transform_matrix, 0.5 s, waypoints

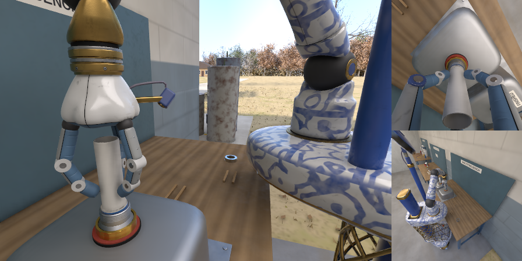R 180 519 200, -1 1 -100, -72 69 1, 32, tips 0 -24 146, 21 12 146, -21 12 146. Base. Camera -91 616 349, 69 -67 -27, -70 -72 0
matrix: -0.693 -0.721 -0.008 0.180 -0.721 0.693 0.010 0.519 -0.002 0.012 -1.000 0.200; gripper: 0.032; thumb: 0.000 -0.024 0.146; index: 0.021 0.012 0.146; middle: -0.021 0.012 0.146
base: 0.000 0.000 0.000

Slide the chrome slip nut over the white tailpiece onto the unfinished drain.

matrix: -0.723 -0.690 -0.009 0.190 -0.691 0.723 0.005 0.512 0.003 0.009 -1.000 0.288; gripper: 0.063; thumb: 0.000 -0.039 0.147; index: 0.034 0.020 0.147; middle: -0.034 0.020 0.147
